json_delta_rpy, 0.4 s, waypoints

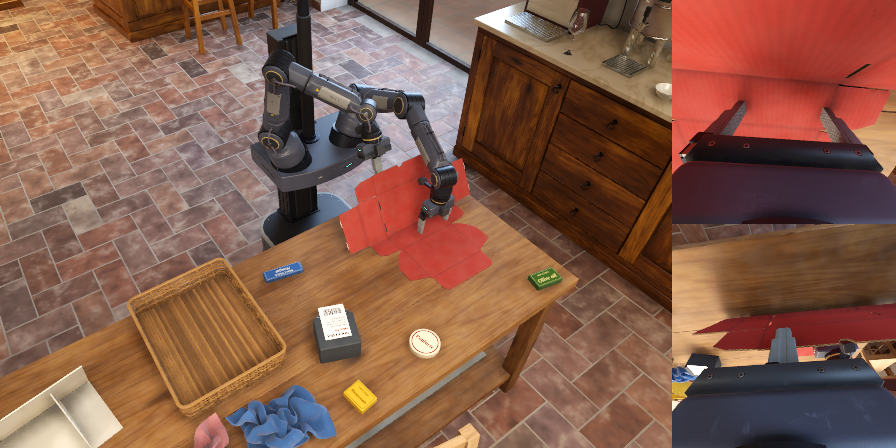R 479 -33 945, 37 -1 -93, 2 100 0, 0. L 644 99 765, -5 0 -100, 1 100 0, 109. Base. Camera 1558 -955 2112, -58 40 -71, 57 82 0

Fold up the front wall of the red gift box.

{"right": {"position": {"x": -36.1, "y": 0.6, "z": -30.0}, "rotation": {"roll": 0.0, "pitch": 0.2, "yaw": 1.5}}, "left": {"position": {"x": -1.1, "y": 0.3, "z": -11.8}, "rotation": {"roll": -0.1, "pitch": 0.7, "yaw": -0.6}}, "base": {"forward": -0.1, "left": 0.2, "turn_left": 0.1}}
